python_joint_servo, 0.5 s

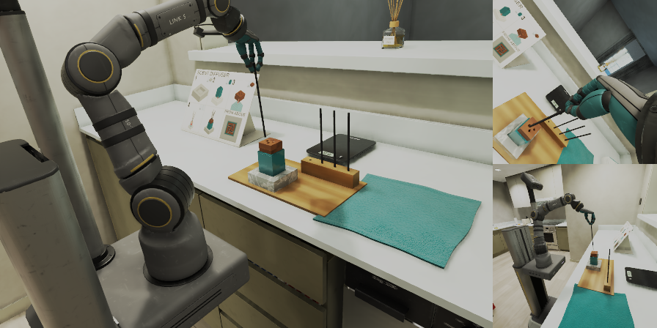R joints 51 -26 48 95 26 56 -11, 451 117 1267, 17 0 -99, 98 13 17, 0, tips 13 34 104, 18 42 105, 3 47 106. Torso joints 570. Base. Camera -208 -547 1416, 61 67 -42, 71 -70 -9
arm.servo_j([0.883, -0.450, 0.831, 1.659, 0.457, 0.978, -0.198])
arm.gripper.move(0.000)
arm.move_thumb(0.013, 0.034, 0.104)
arm.move_index(0.018, 0.042, 0.105)
arm.move_middle(0.003, 0.047, 0.106)
torso.move(0.570)
base.move(0.000, 0.000, 0.000)

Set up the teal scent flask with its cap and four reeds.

arm.servo_j([0.899, -0.427, 0.871, 1.679, 0.442, 0.929, -0.191])
arm.move_thumb(0.013, 0.036, 0.104)
arm.move_index(0.018, 0.041, 0.105)
arm.move_middle(0.003, 0.046, 0.105)
